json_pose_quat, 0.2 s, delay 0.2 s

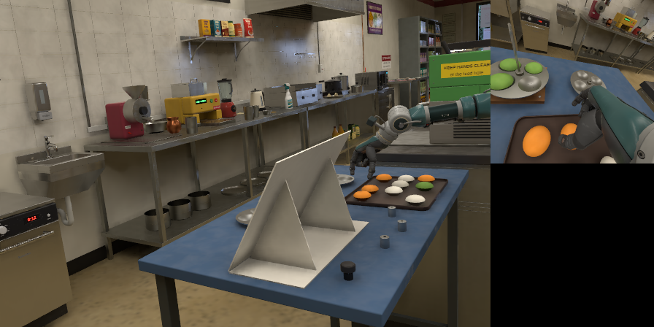R 576 -399 78, 14 28 -95, 89 -45 0, 44, tips 15 6 125, 15 87 126, 6 44 74, -10 41 66, -21 39 60. Base. Camera 63 1018 440, 56 -80 -20, -83 -55 -9
{"arm": {"position": [0.576, -0.399, 0.078], "rotation": [0.081, -0.840, -0.519, -0.135], "gripper": 0.044, "thumb": [0.015, 0.006, 0.125], "index": [0.015, 0.087, 0.126], "middle": [0.006, 0.044, 0.074], "ring": [-0.010, 0.041, 0.066], "little": [-0.021, 0.039, 0.060]}, "base": [0.000, 0.000, 0.000]}

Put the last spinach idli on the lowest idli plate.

{"arm": {"position": [0.490, -0.446, 0.067], "rotation": [0.070, -0.878, -0.454, -0.136], "little": [-0.021, 0.040, 0.060]}}
